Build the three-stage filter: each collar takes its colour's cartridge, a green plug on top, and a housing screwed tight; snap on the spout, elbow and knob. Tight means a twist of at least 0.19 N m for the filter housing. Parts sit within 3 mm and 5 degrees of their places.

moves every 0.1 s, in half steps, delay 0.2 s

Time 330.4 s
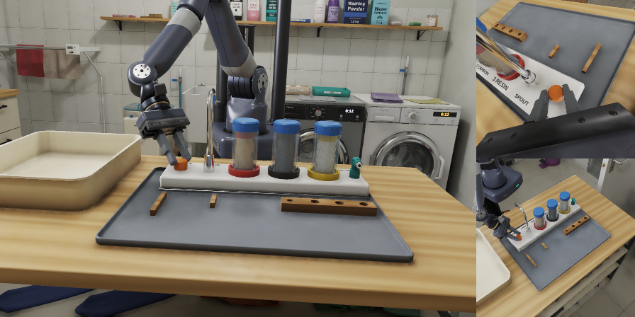C516 R470566464546573450427499432029e476460540

R506530494
hold
hold
R501512499501500501500
R500498503500500500500
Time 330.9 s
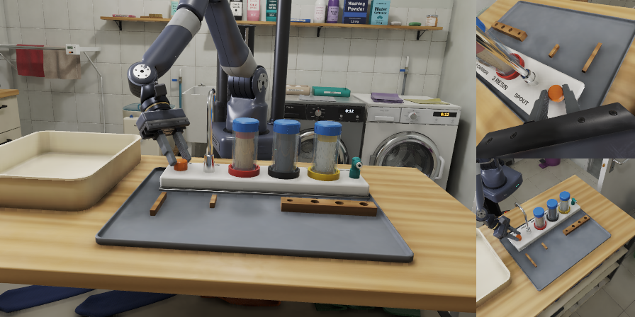C516 R470566464546573450427500432029e476461540

R500494503
hold
hold
R499494501500500500512
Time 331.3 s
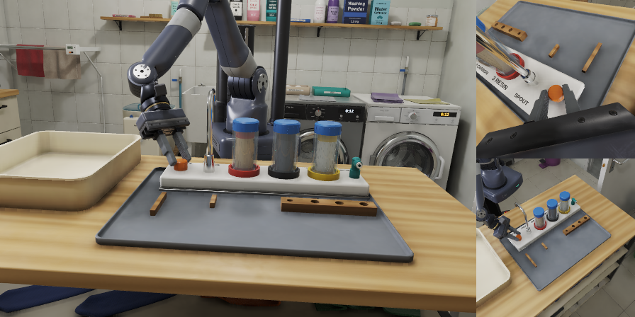C516 R470566464546574450427500432029e476461541

hold
hold
hold
hold
hold
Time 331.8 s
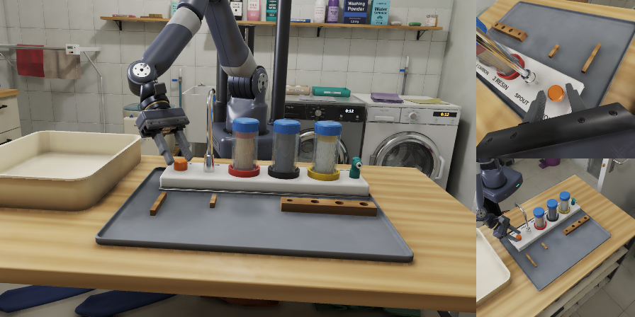C516 R470565464546574450427500432041e476460541

hold
R497466503500500500510
R493432501500500500529
R483412503
R472412503
R469422503
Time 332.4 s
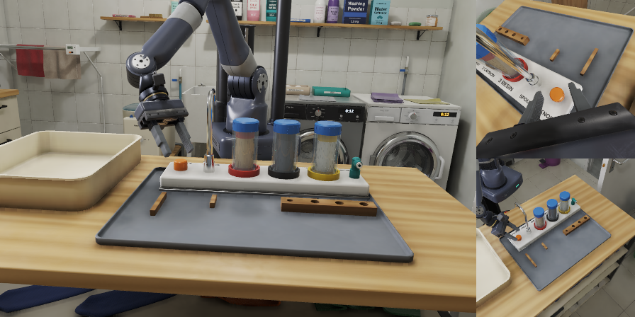C516 R469556464546574450427500432060e479456546

R475438503
R486466503
hold
R500500500
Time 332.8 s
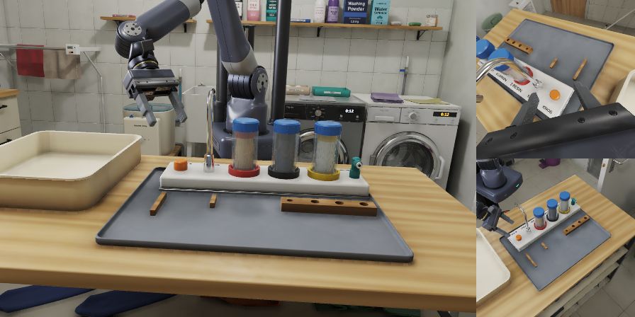C516 R463542465546574451427500432070e480453550

hold
hold
hold
hold
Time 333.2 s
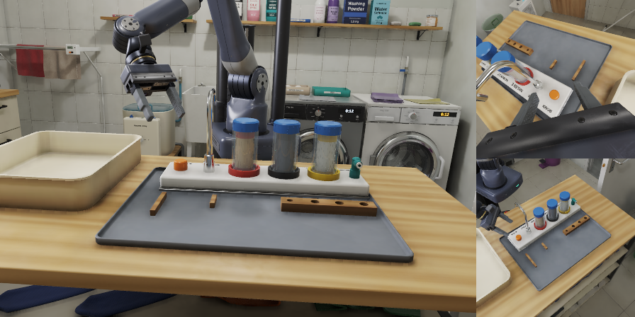C516 R462540465546574451427500432070e480453551

R501500501
hold
hold
hold
